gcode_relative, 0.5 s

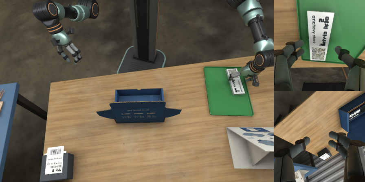R 567 -143 227, 30 29 -91, 5 95 32, 43, tips 0 -31 145, 12 30 146, -12 29 146. L 328 669 59, -16 -7 -98, 36 -93 0, 73, tips 0 46 145, 12 -45 147, -12 -44 147. Base. Camera 947 347 922, -40 -18 -90, -32 95 -5

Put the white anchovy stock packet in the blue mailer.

T1 G91 G1 X0.0 Y0.0 Z0.0 A0.0 B0.0 C0.0 S43.6
T2 G91 G1 X-5.6 Y-2.3 Z-30.7 A0.2 B-0.2 C-0.4 S73.5
